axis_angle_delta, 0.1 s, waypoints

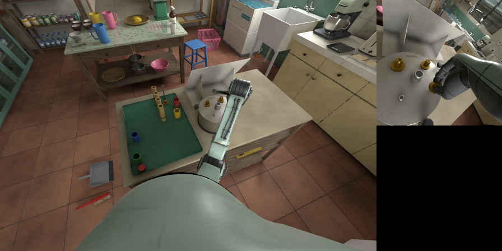R 629 -342 953, 2 -3 -100, 84 -54 4, 9, tips 18 41 148, 30 66 150, 9 72 150, -13 52 67. Base. Head -9 54. Camera 102 -12 1544, 58 -10 -81, -16 -99 0

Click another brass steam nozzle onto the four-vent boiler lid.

position: 0.0 0.0 -1.6; rotation: 0.83 0.56 0.02 0.9; gripper: 0.0; thumb: -0.1 1.9 -0.7; index: -0.1 -0.5 -0.2; middle: -0.1 -1.4 -0.7; ring: 0.0 -0.1 0.0
base: 0.0 0.0 0.0
head: 0.8 0.0
